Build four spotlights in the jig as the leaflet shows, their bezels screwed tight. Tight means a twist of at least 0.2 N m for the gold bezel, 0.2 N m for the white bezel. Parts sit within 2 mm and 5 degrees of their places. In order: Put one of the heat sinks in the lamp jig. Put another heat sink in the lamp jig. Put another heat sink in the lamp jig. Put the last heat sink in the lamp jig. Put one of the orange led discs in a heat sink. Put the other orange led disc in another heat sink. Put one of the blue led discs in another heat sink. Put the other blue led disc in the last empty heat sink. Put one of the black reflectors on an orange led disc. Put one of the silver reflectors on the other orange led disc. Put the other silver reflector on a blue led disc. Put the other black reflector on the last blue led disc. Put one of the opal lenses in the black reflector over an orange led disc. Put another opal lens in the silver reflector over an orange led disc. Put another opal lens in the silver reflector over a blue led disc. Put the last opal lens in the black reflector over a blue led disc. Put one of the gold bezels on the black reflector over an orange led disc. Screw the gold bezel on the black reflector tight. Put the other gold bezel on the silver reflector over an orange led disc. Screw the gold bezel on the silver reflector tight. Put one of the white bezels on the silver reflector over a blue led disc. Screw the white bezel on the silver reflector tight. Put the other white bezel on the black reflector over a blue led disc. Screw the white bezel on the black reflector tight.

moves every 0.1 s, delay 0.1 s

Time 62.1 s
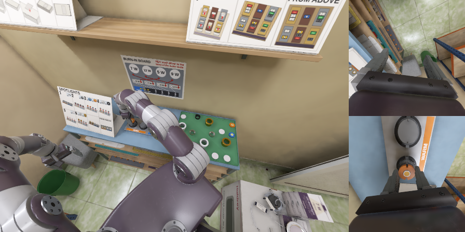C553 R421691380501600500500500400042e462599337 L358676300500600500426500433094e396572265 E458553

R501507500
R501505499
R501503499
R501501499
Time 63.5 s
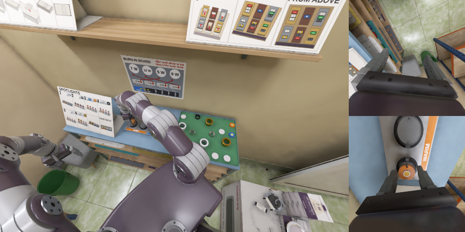C553 R421693380500600500499500400055e462600337 L358676300500600500426500433094e396571265 E458553

R504488499
R510490499
R520492499
R531495498500501500500
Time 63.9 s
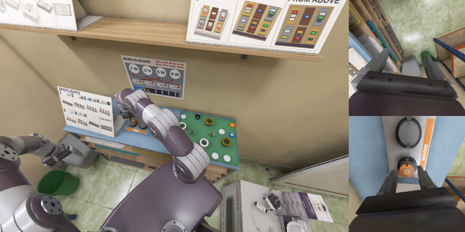C553 R422689380500600501500501400055e463596336 L358676300500600500426500433094e396572265 E458553

R543495499500502500500
R554496499499502500500
R561497499499502500500
R566498498500502499500
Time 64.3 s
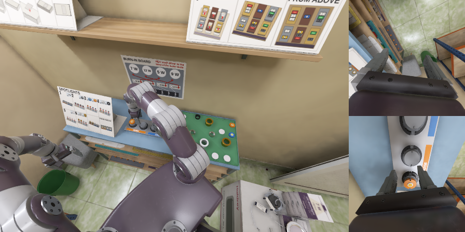C553 R439688380500600500498500400055e472586337 L358676300500600500426500433094e396572265 E458553

R569498498500502499500
R570498498500502499500
R570499498500502499500
R570499498500502499500
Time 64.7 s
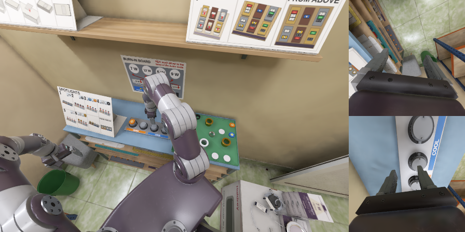C553 R470687379499600501494501400055e490575339 L358676300500600500426500433094e395572265 E458553

R570499498499502499500
R569499498499502499500
R569499499500502499500
R570499499
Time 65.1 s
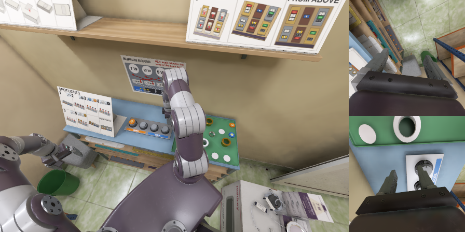C553 R499687378499600500491500400055e507572340 L358676300500600500426500433094e395572265 E458553

R570499498500502499500
R569498498500502499500
R569498498500502499500
R570499499500502499500
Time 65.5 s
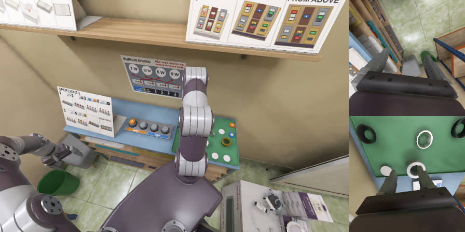C553 R524687378499600500489500401055e520571340 L358676300500600500426500433094e395572265 E458553

R570499499500502499500
R570499499500502499500
R569499498
R570499498500502498500
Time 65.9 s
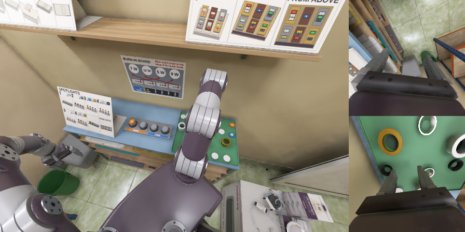C553 R556687377498600500486500401055e541575338 L358676300500600500426500433094e395572265 E458553

R570498498
R570498499500502499500
R568499499500502499500
R564499498501502499500
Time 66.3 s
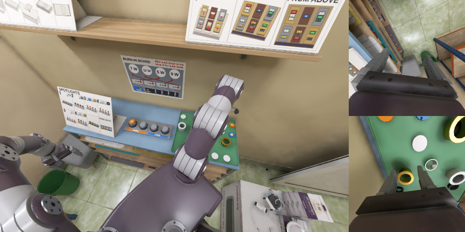C553 R581687376499600500484499401055e553580337 L358676300500600500426500433094e395572265 E458553

R557499498501502499500
R548500499
R537501499500501499500
R526502499500502499500
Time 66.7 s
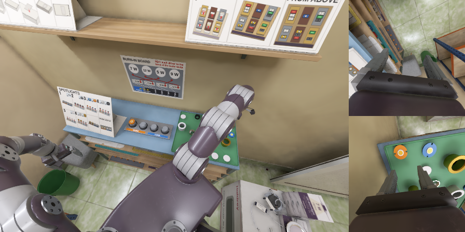C553 R606687376499600500481500402055e567593335 L357675300500600500426500433094e394572265 E458553

R517503499
R509504499
R504504499
R502506499
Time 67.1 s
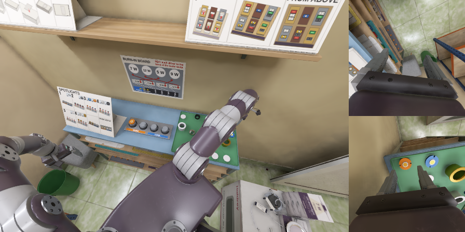C553 R612688376499600499480499402055e569597335 L357676300500600500426500433094e394572265 E458553

R501506499
R500504499
R499501499
hold
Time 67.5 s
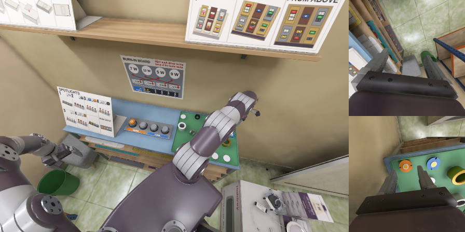C553 R613691376499600500480500402055e569599335 L357676300500600500426500433094e394572265 E458553

hold
R500499499
hold
R500502499
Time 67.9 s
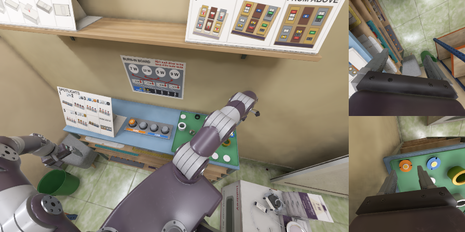C553 R613691376500600500480500402055e569599335 L357676300500600500426500433094e394572265 E458553

R499506501
R499512502500500499500
R499518501
R499520500
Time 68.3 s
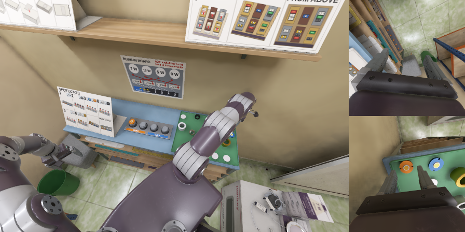C553 R613696377500600499480499402055e569603336 L357676300500600500426500433094e394572265 E458553

R499518500
R500513499
R500508499
R500503499501500500481
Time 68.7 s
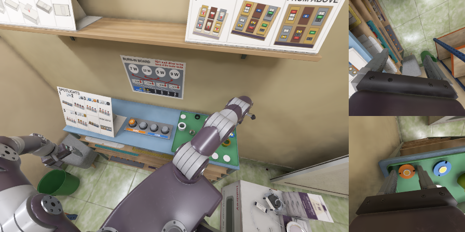C553 R612703377500600499480499402055e570609337 L357676300500600500426500433094e394572265 E458553

R500500499
hold
hold
R500495499
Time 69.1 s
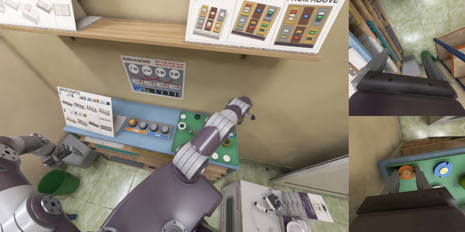C553 R613703377500600500480500402042e570609337 L357676300500600500426500433094e394572265 E458553

R500488499
R497480499500502500500
R491475498500504500500
R481474498500508500500
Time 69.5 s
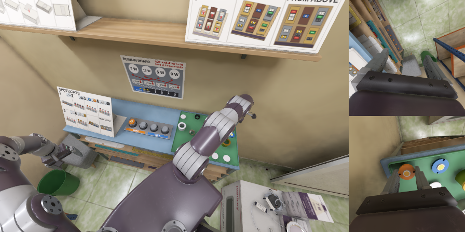C553 R611697377501600500477501403042e568602336 L357675300500600500426500433094e394572265 E458553

R471477498500512500500
R459483498499515501500
R449488497499516501500
R441492497499516501500
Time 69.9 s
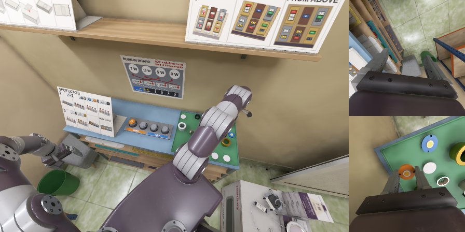C553 R598690377501600500461501408042e563591336 L357676300500600500426500433094e394572265 E458553

R436495497500515501500
R434497497500515501500
R433498497499516501500
R433498497499516501500
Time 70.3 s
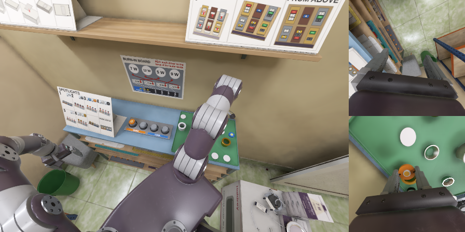C553 R569688377501600500439501421042e546577338 L358676300500600500426500433094e395572265 E458553

R433498497500516501500
R433498497500516501500
R433498497500515501500
R434498497500515501500
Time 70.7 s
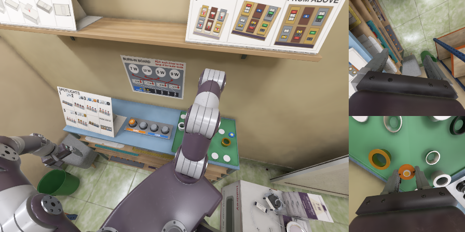C553 R544688376502600500424501435042e534573339 L358676300500600500426500433094e395572265 E458553

R434498497500516501500
R433498497500516501500
R433498497500516501500
R433498497500515501500
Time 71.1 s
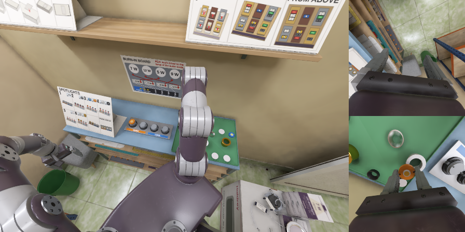C553 R517687376502600500412502453042e517571340 L358676300500600500426500433094e395572265 E458553

R433498497500515501500
R433498497500516502500
R433498498500516502500
R433498498500516501500
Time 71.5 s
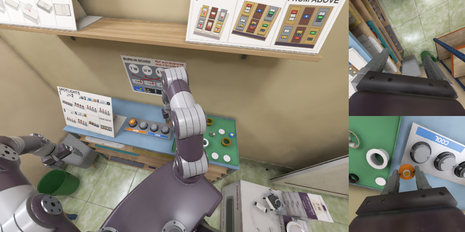C553 R490687375501600500403501474042e501571339 L358676300500600500426500433094e395572265 E458553

R433499497500515501500
R435499498500515501500
R439498498500516501500
R446498498500516501500
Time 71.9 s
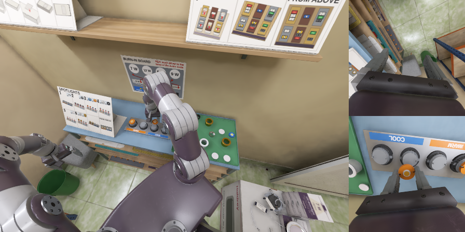C553 R463687375502600500400502496042e485575337 L358676300500600500426500433094e395572265 E458553

R454499498500516501500
R465501498501514501500
R476503499501512501500
R485504499500508501500
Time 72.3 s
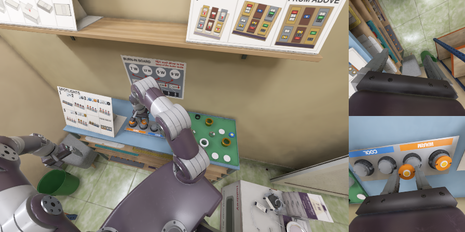C553 R444687375501600500402501520042e474581335 L358676300500600500426500433094e396572265 E458553

R492504499500505501500
R496504499
R499506499
R500506499
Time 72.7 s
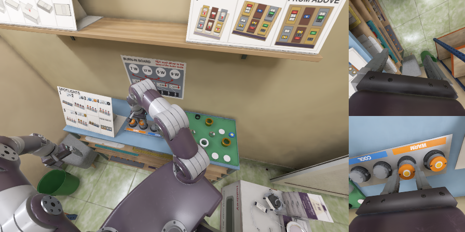C553 R442689375500600500403500524042e472583335 L358676300500600500426500433094e395572265 E458553

R501504500
R501501500
hold
hold
R500500500
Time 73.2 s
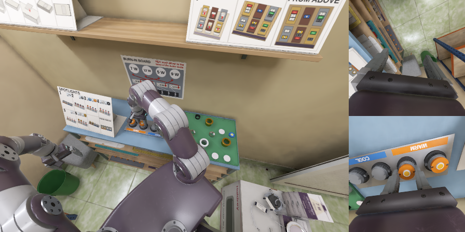C553 R442691375500600500403500524042e472584336 L358676300500600500426500433094e395572265 E458553

R501501501
R501502501
R501502501
R501504500
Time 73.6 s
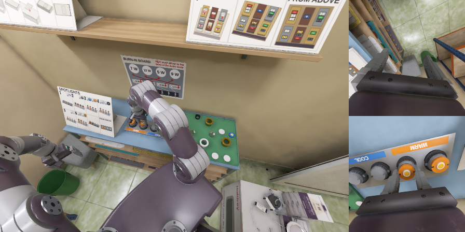C553 R442692375500600500403500524042e472585336 L358676300500600500426500433094e395572265 E458553

R501505499
R501505499
R500503499
hold
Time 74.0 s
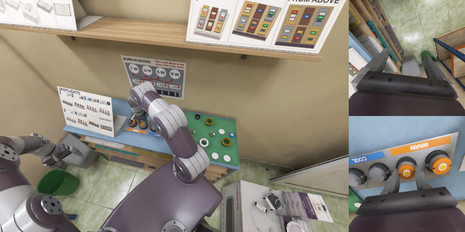C553 R442694376500600500403500524042e471586337 L358676300500600500426500433094e396572265 E458553

hold
hold
R501500499500500500514
R501500499500500500513
hold
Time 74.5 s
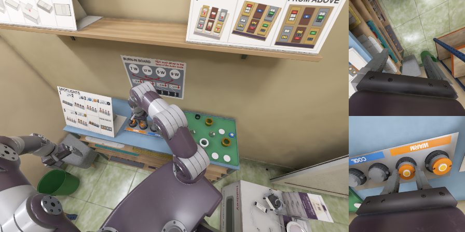C553 R442694375500600500403500524056e471587337 L358676300500600500426500433094e395572265 E458553

hold
R501497500
R501494500
R501491499
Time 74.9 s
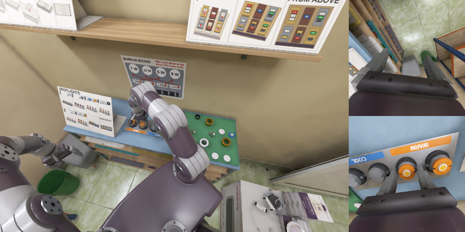C553 R442693376500600500403500524055e471586337 L358676300500600500426500433094e395572265 E458553

R500489499
R503489498
R508490495
R518492491
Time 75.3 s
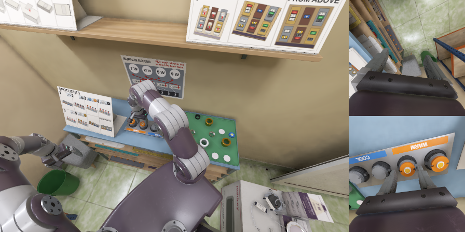C553 R443690375500600500403500524055e472584336 L358676300500600500426500433094e396572265 E458553

R528494486
R538496480
R547497475
R554497471
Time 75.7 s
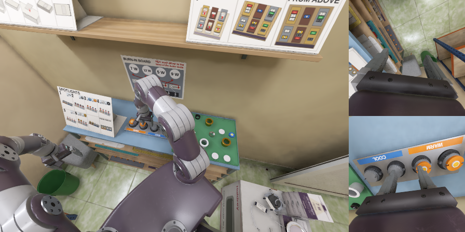C553 R458688367500600501403500524055e480574333 L358676300500600500426500433094e395572265 E458553

R559498469
R561499468
R562499467
R562499467
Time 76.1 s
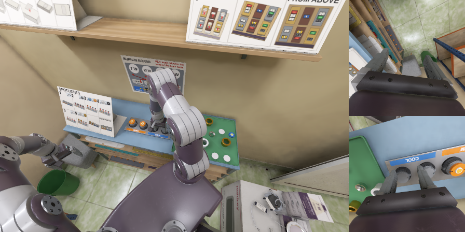C553 R482687354499600501403499524055e494566329 L358676300500600500426500433094e395572265 E458553

R562499467
R562499467
R562499467
R561498467e543496485
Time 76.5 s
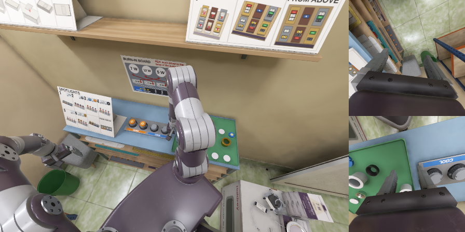C553 R505687342500600501403499524055e505563326 L358676300500600500426500433094e395572265 E458553

R561498467e545498479 Le501502499
R559498469499501500500e547498480
R556498471
R549498476
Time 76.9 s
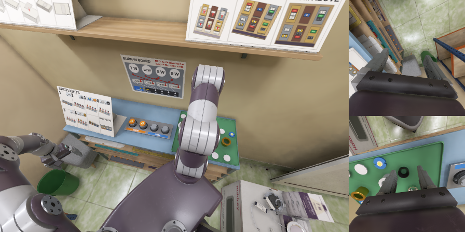C553 R532687327500600500403500525055e530561323 L358675301500600500426500433094e395572265 E458553

R542497480
R534497485
R525499489
R517501494
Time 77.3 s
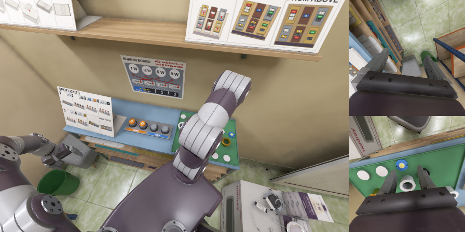C553 R545688320499600500403499525055e541561315 L358675301500600500426500433094e395572266 E458553

R510502497
R506503499
R503505499
R501506499
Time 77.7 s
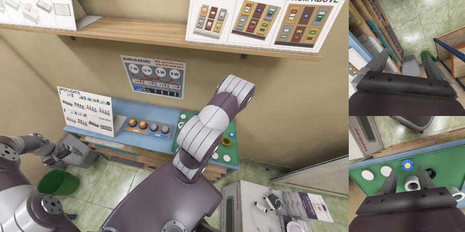C553 R548690319500600500403500525055e542564313 L358675301500600500426500433094e395572265 E458553

R501504500
R501501500
R500500499
hold
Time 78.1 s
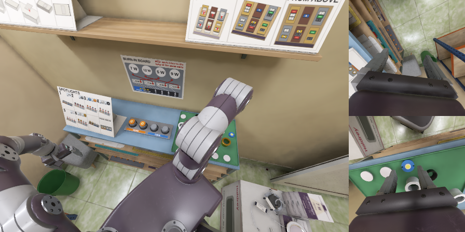C553 R548691319500600500403500525055e541565312 L358675301500600500426500433094e395572265 E458553

hold
R500504500500499500500
R499510500500498501500
R499516500
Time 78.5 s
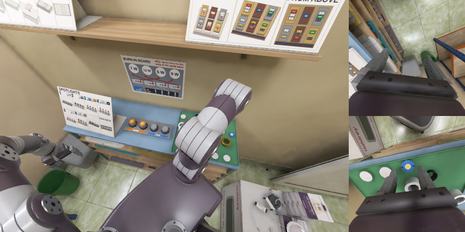C553 R548692319500600500403500524055e541566313 L358675301500600500426500433094e395572265 E458553

R500519501501499500500
R499519500
R499515499
R500510498
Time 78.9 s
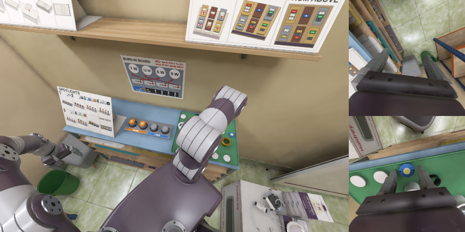C553 R547701320500600500403500522055e542575314 L358675301500600500426500433094e395572265 E458553

R501506499500500500481
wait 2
R500500499
R500499499
R500495499
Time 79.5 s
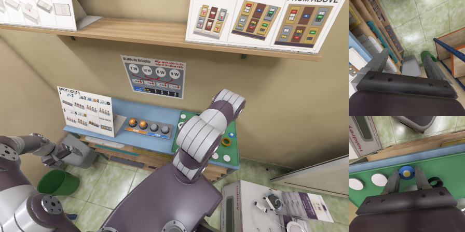C553 R548703320500600500403500522042e542576314 L358675301500600500426500433094e395572265 E458553

R500489499
R501482499
R500479499
R495479502
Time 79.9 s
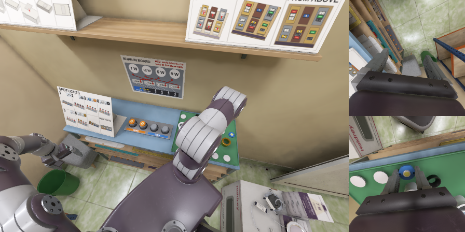C553 R548699320500600500403500522042e542572313 L358675301500600500426500433094e395572265 E458553

R489482505500499500500
R480485511
R471488516500498501500
R462491521
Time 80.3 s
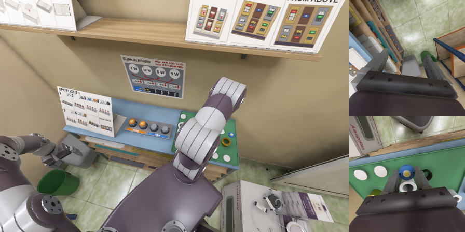C553 R543691322500600500402500522042e537565315 L358675301500600500426500433094e395572265 E458553

R455494524500498501500
R450497527
R447499528501499500500e459498539 Le500501500
R446500528501498500500e456499543 Le500502500
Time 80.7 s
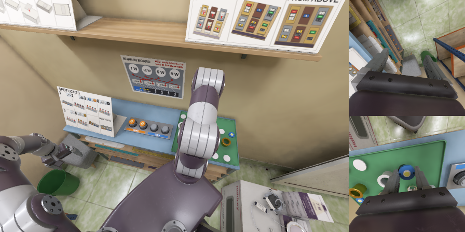C553 R522687336500600499402500520042e518561326 L358675301500600500426500433094e395572265 E458553

R448500528
R454500526
R459498523501499500500
R460497521
